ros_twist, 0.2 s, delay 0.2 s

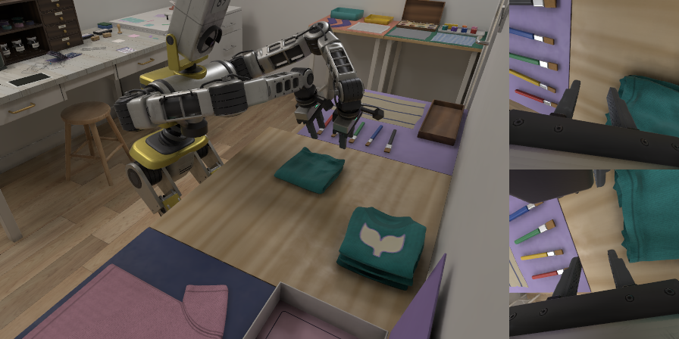R 375 242 82, 17 36 -92, 7 -93 -35, 42. L 478 247 82, -10 35 -93, 7 -93 -36, 42. Base. Camera 909 -738 660, -53 64 -56, 77 64 1

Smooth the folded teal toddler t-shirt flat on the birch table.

right_twist: {linear: {x: -0.003, y: -0.047, z: 0.002}, angular: {x: 0.00, y: 0.00, z: 0.00}}
right_gripper: {position: 0.058}
left_twist: {linear: {x: 0.002, y: 0.007, z: 0.000}, angular: {x: 0.00, y: 0.00, z: 0.00}}
left_gripper: {position: 0.059}
cmd_vel: {linear: {x: 0.000, y: 0.000}, angular: {z: 0.00}}
